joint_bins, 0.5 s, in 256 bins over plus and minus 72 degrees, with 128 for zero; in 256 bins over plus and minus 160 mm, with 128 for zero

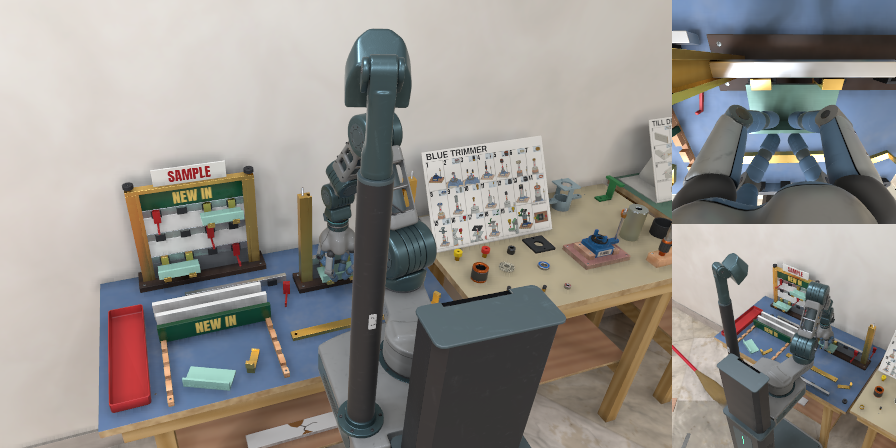R joints 9 -22 25 129 1 28 145, 517 34 87, -1 -2 -100, -67 -74 2, 24, tips 0 -22 158, 22 0 157, 0 21 157, -21 0 157. Torso joints 593. Base. Camera -700 415 1096, 80 -24 -55, -28 -96 2

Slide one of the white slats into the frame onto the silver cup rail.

136 117 106 146 127 132 92 59 128 123 128 133 128 128 128 134 128 122 128 128 128 128 128 128
